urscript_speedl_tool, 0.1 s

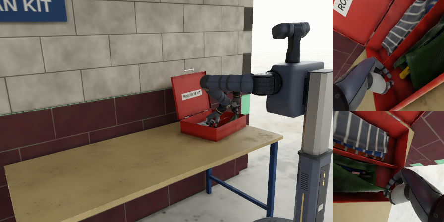R 524 577 2022, 25 89 -38, -30 44 85, 0, tips 16 39 123, 17 55 123, 7 45 63, -10 43 56, -22 42 51. L 302 625 1831, -13 98 -17, 67 -4 -74, 1, tips 15 -35 124, 16 -58 125, 6 -44 74, -10 -40 66, -21 -39 59. Base. Camera 697, -1 25 97, 100 4 0

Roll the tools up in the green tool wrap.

speedl(in_tool([0.000, 0.000, 0.000, 0.00, 0.00, 0.00]), a=5) # right
rq_move(255) # right
set_thumb([0.000, 0.000, 0.000]) # right
set_index([0.000, 0.000, 0.000]) # right
set_middle([0.000, 0.000, 0.000]) # right
set_ring([0.000, 0.000, 0.000]) # right
set_little([0.000, 0.000, 0.000]) # right
speedl(in_tool([0.011, -0.011, 0.058, 0.00, 0.00, 0.00]), a=5) # left
rq_move(253) # left
set_thumb([0.000, 0.000, 0.000]) # left
set_index([0.000, 0.000, 0.000]) # left
set_middle([0.000, 0.000, 0.000]) # left
set_ring([0.000, 0.000, 0.000]) # left
set_little([0.000, 0.000, 0.000]) # left
set_base([0.000, 0.000, 0.00])
